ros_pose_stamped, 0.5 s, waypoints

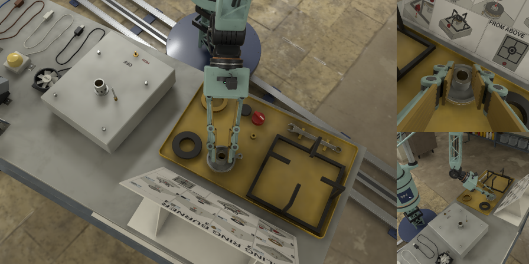R 657 510 841, 63 49 -60, 61 -79 0, 32. Camera 1026 701 1833, -34 -26 -90, -64 77 2
pose: {position: {x: 0.6574, y: 0.5096, z: 0.8406}, orientation: {x: -0.847, y: -0.290, z: -0.421, w: 0.143}}
gripper: {position: 0.0323}

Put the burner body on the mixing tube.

pose: {position: {x: 0.6582, y: 0.4877, z: 0.8723}, orientation: {x: -0.848, y: -0.288, z: -0.422, w: 0.142}}
gripper: {position: 0.0002}
